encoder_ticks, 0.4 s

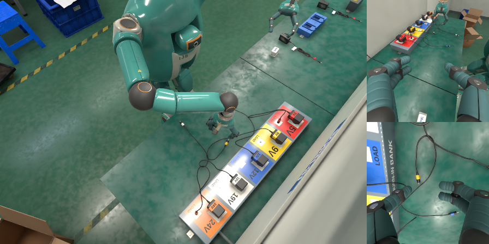R joints 92 54 -88 91 -86 73 43, 502 -176 890, 1 1 -100, -98 -21 -1, 51, tips 0 -41 140, 12 28 131, -12 27 131. L joints -1 84 12 100 -39 67 -162, 401 360 1044, 30 -81 -50, -94 -35 0, 68, tips 0 43 145, 12 -42 146, -12 -42 146. Torso joints 479. Base. Camera 745 -630 1841, -37 34 -86, 72 69 -3
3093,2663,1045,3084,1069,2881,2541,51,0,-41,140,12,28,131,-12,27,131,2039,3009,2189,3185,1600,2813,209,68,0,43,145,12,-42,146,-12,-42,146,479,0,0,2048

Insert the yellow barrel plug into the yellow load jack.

3088,2648,1045,3055,1068,2879,2527,30,0,-26,130,12,20,131,-12,20,131,2039,3009,2189,3184,1600,2813,209,68,0,42,145,12,-42,146,-12,-42,146,479,0,0,2048
